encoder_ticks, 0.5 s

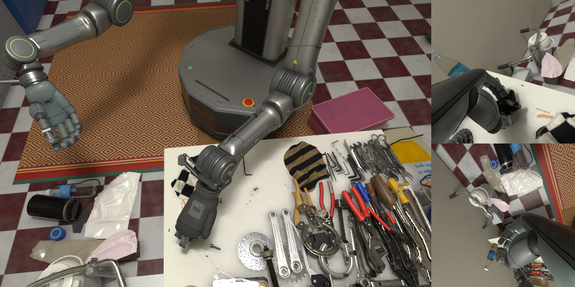R joints 39 6 64 55 -75 120, 791 -35 248, 36 93 1, -3 2 -100, 16, tips 18 39 148, 25 73 149, 5 73 149, -15 74 144, -33 76 130. L joints 20 11 76 3 -61 16, 695 329 35, -1 -1 -100, -98 -19 1, 44, tips 17 -23 148, 28 -83 149, 7 -86 149, -12 -51 67, -26 -50 60. Torso joints 392. Camera 807 519 830, -40 -34 -85, -64 77 -1
2497,2118,2781,2675,1191,3414,16,18,39,148,25,73,149,5,73,149,-15,74,144,-33,76,130,2277,2178,2916,2080,1359,2233,44,17,-23,148,28,-83,149,7,-86,149,-12,-51,67,-26,-50,60,392

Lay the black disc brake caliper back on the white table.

2497,2118,2781,2676,1191,3414,16,18,38,148,25,73,149,5,73,149,-15,74,144,-33,75,130,2274,2175,2900,2072,1382,2236,30,18,-40,145,27,-75,147,7,-78,147,-12,-51,66,-26,-50,60,392
